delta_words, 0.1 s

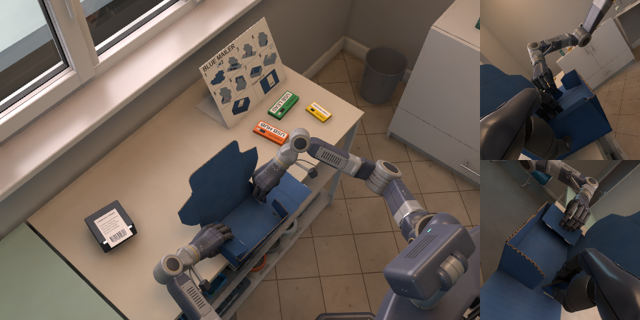R 85 1407 813, -17 98 -4, -74 -16 -65, 0, tips 14 40 123, 21 51 124, 5 53 125, -10 43 56, -22 42 51. L -44 1404 635, 32 88 34, -61 47 -64, 39, tips 15 -23 124, 21 -77 125, 4 -77 126, -12 -77 122, -28 -72 109. Base. Camera 1458, 0 83 56, 100 -1 0

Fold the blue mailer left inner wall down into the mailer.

R right 1 down 7 tipaway 0t505515495i499488494m500492496r500499500l501500500 L up 1 away 2 tipright 1 close 16t500497499i500504500m500503500r500501500l500500500 B500500500
